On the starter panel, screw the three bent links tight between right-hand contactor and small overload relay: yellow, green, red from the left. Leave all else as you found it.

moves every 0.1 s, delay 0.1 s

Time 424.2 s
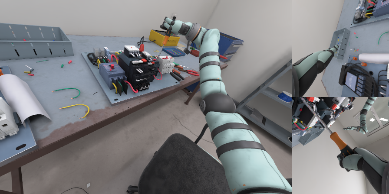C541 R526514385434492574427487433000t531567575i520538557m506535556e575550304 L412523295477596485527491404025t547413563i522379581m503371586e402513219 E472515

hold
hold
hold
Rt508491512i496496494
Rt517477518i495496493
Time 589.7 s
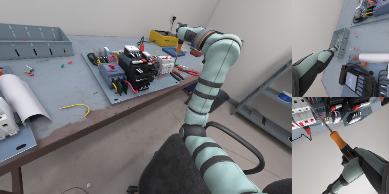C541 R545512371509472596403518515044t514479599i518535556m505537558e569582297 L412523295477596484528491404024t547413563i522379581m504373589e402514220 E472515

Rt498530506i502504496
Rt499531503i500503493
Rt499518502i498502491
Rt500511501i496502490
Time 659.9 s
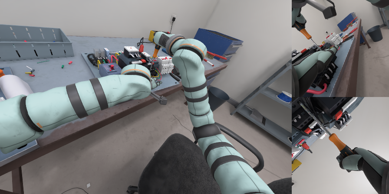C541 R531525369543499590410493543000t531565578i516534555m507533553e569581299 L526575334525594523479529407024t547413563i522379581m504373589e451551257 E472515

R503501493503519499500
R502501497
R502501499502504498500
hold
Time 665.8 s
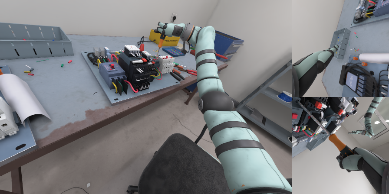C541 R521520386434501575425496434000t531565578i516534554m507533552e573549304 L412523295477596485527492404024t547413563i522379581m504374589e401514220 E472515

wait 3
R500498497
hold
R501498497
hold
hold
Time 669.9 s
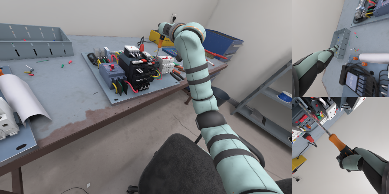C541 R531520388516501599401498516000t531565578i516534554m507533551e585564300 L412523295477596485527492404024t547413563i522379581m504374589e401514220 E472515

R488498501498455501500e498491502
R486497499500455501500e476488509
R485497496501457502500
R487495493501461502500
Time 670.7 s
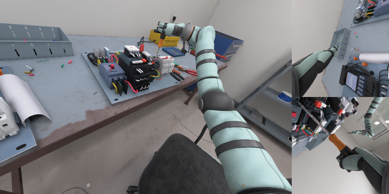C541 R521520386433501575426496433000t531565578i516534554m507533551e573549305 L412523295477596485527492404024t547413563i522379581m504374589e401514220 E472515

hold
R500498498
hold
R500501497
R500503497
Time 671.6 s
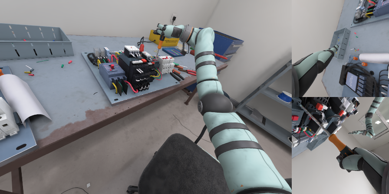C541 R522521387438502579421496438000t531565578i516534554m507533551e577556304 L412523295477596485527492404024t547413563i522379581m504374589e401514220 E472515

R514503503501538500500
R514503501502539500500
R512503499502539500500
R511503496503539499500
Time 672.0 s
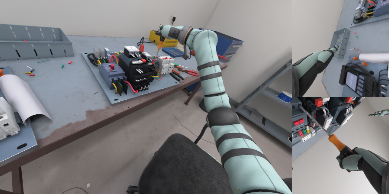C541 R529522389490504599400497491000t531565578i516534554m507533551e589562300 L412523296477596485527492404024t547413563i522379581m504374589e401515221 E472515

R513503495503542499500
R514503494502545500500
R514503492502546500500
R512502488502547499500
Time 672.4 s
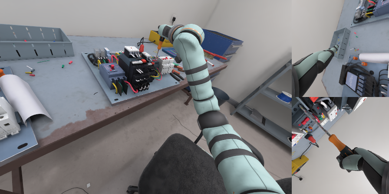C541 R536522387550504586414497550000t531565578i516534554m507533551e572568303 L412523296477596485527492404024t547413563i522379581m504374589e401515221 E472515

R509502485502547498500
R506502484501547498500
R503500485501540497500
R500495490501522497500
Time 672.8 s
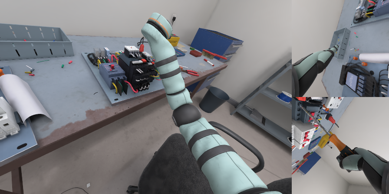C541 R542522379593504536464497593000t531565578i516534554m507533551e548563303 L412523296477596485527492404024t547413563i522379581m504374589e402515221 E472515

R500492498501500498500
R499493507501477499500
R498496511501462499500
R495498512501456500500
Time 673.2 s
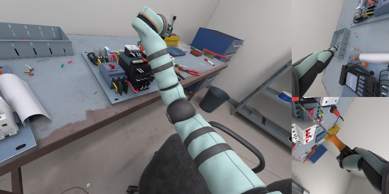C541 R541520380588502547453497588000t531565578i516534554m507533551e557566302 L412523295477596485527492404024t547413563i522379581m504374589e402514220 E472515

R492499512500454500500e557508498
R489499510500453499500
R488498507500454500500
R487498504500456500500
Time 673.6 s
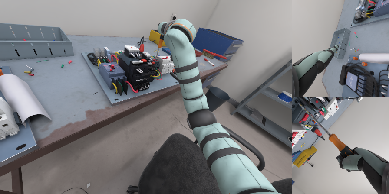C541 R535520387539501592408497539000t531565578i516534554m507533551e580566301 L412523295477596485527492404024t547413563i522379581m504374589e401514220 E472515

R487498503499457500500e532481495
R489498501499457501500e502490501
R489497499499457502500e477493508
R487497496500459502500
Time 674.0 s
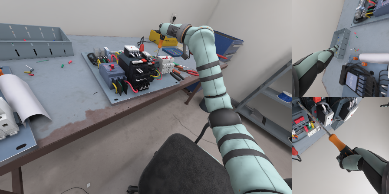C541 R527521389477503597403497477000t531565578i516534554m507533551e584561301 L412523295477596485527492404024t547413563i522379581m504374589e401514220 E472515

R486497494501461501500
R489496493501470501500
R494496493501486501500
hold
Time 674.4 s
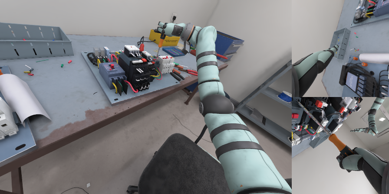C541 R521520386434501575425496434000t531565578i516534554m507533551e573549304 L412523295477596485527492404024t547413563i522379581m504374589e401514220 E472515

hold
hold
hold
R500501497
R500503497
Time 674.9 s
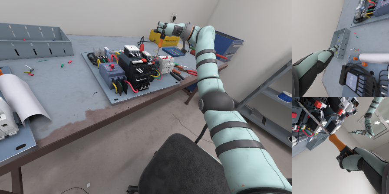C541 R521520386434501575425496434000t531565578i516534554m507533551e573549304 L412523295477596485527492404024t547413563i522379581m504374589e401514220 E472515

R499504497
R500503498500502500500
R506503502499516499500
R511504505499531499500
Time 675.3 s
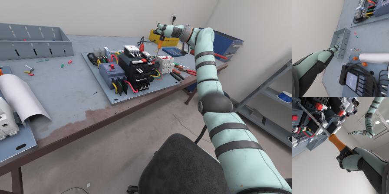C541 R521521387437502578422496437000t531565578i516534554m507533551e577555304 L412523295477596485527492404024t547413563i522379581m504374589e401514220 E472515

R513503504500537500500
R514503502501539500500
R512503499502539499500
R511503496503539499500
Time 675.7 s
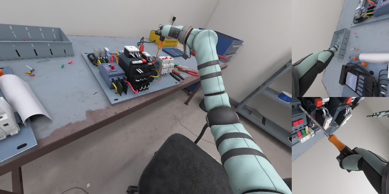C541 R528522389487504599401497488000t531565578i516534554m507533551e589561300 L412523296477596485527492404024t547413563i522379581m504374589e401515221 E472515

R513503496503541500500
R514503495502544500500
R515503492502547499500e443518506
R513502488502548499500e439510504
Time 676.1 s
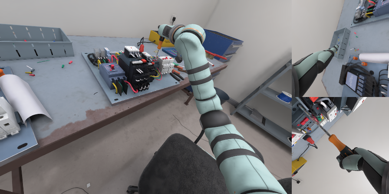C541 R536522387547504588412497547000t531565578i516534554m507533551e573568303 L412523296477596485527492404024t547413563i522379581m504374589e401515221 E472515

R510503486502547499500
R507502484502547498500
R504501484501543497500
R501496489501526497500
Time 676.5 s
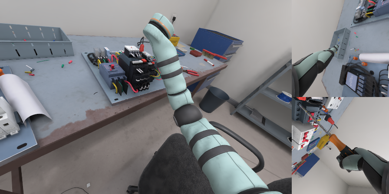C541 R542522380592504538462496592000t531565578i516534554m507533551e549563303 L412523296477596485527492404024t547413563i522379581m504374589e402514221 E472515

R500493497501505497500
R500493506501481499500
R498495510501463500500
R495497511501456499500e554516501
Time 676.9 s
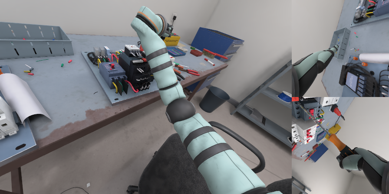C541 R541520380590502544456496590000t531565578i516534554m507533551e556565302 L412523295477596485527492404024t547413563i522379581m504374589e402514220 E472515

R492498512500454499500e558508499
R489499510500454500500e557500496
R487499508500454500500e554493494
R487498505500455500500e548485493
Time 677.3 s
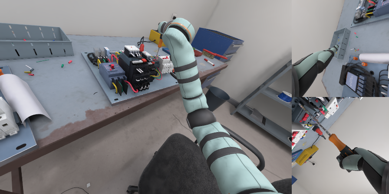C541 R535520387543501590410497543000t531565578i516534554m507533551e579566301 L412523295477596485527492404024t547413563i522379581m504374589e401514220 E472515

R488499502499457500500e536481494
R489498501499458501500e510488499
R489497500499459502500e483494506
R487497497500459501500e467488511
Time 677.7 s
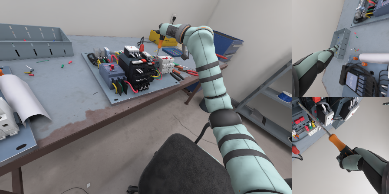C541 R527521389481503598402497481000t531565578i516534554m507533551e585561301 L412523295477596485527492404024t547413563i522379581m504374589e401514220 E472515

R487497494501460501500
R488496491501466501500
R492495492501482501500
R498497495500495500500
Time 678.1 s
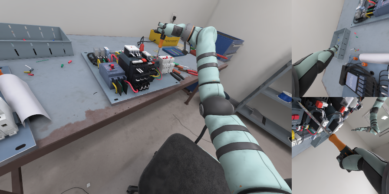C541 R521520386434501575425496434000t531565578i516534554m507533551e573549304 L412523295477596485527492404024t547413563i522379581m504374589e401514220 E472515

hold
hold
hold
R500501498
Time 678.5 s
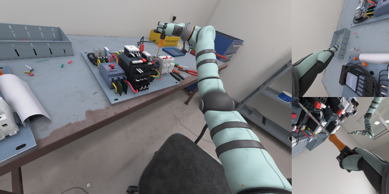C541 R521520386433501574426496433000t531565578i516534554m507533551e573549304 L412523295477596485527492404024t547413563i522379581m504374589e401514220 E472515

R500503498
R500504499
R501503499500503500500
R505503501500516500500
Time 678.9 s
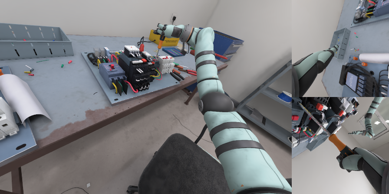C541 R521521386435501576424496435000t531565578i516534554m507533551e574551305 L412523295477596485527492404024t547413563i522379581m504374589e401514220 E472515

R510504504499530499500
R514504504500537499500
R514503502501539500500
R512504498502539500500
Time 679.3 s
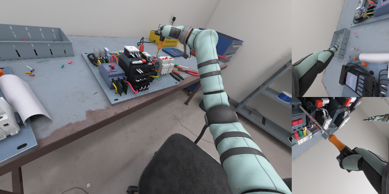C541 R527522389480505598402496481000t531565578i516534554m507533551e588561301 L412523296477596485527492404024t547413563i522379581m504374589e401515221 E472515

R511503496503539499500
R512503496503541499500
R513503494503545500500
R514503491502547500500
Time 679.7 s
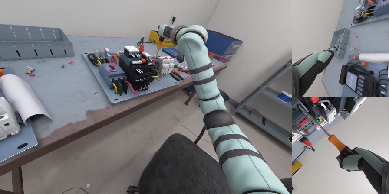C541 R535522388540503592408497540000t531565578i516534554m507533551e580566302 L411523296477596485527492404024t547413563i522379581m504374589e401515221 E472515

R512503488502547499500
R509503486502547498500
R506503485501547498500
R503502485501543498500
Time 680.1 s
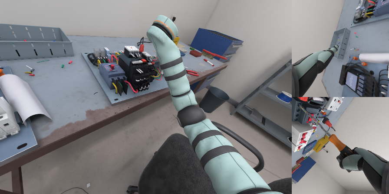C541 R541522381589504545455496589000t531565578i516534554m507533551e554565303 L412523296477596485527492404024t547413563i522379581m504374589e401515221 E472515

R501497489501526497500
R500493496501505497500
R500493505501481498500
R498495510501463499500
